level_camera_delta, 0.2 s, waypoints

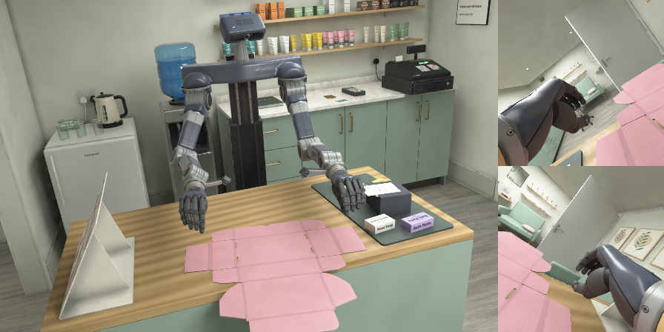R -187 575 1053, 6 71 -70, 6 -71 -71, 22, tips 15 28 124, 21 65 126, 4 66 126, -12 66 122, -27 68 109. L 241 575 1093, 6 71 -71, -7 71 70, 23, tips 15 -28 124, 21 -66 126, 4 -66 125, -12 -66 122, -28 -68 109. Base. Camera 1555, -3 35 93, 100 8 0

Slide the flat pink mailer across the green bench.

R500519500500500500499t500500500i500500500r500500500l500500500 L499519499t500500500i500500499m500500500r500500500l500500500 B500500500
